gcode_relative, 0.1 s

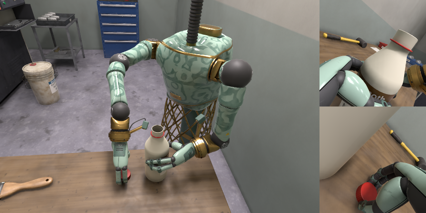R 504 74 14, 0 0 -100, 77 64 0, 30, tips 13 18 104, 20 60 105, 4 59 105. L 428 137 98, 30 -92 -26, -95 -32 0, 62, tips 13 -5 104, 18 -81 106, 3 -78 105. Camera 721 365 542, -64 -49 -59, -63 78 4

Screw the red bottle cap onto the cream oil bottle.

T1 G91 G1 X-1.4 Y-0.6 Z0.3 A0.0 B0.0 C0.0 S14.9
T1 M100 (thumb) 0.0 1.0 -1.0
T2 G91 G1 X0.0 Y0.0 Z0.0 A0.0 B0.0 C0.0 S47.1
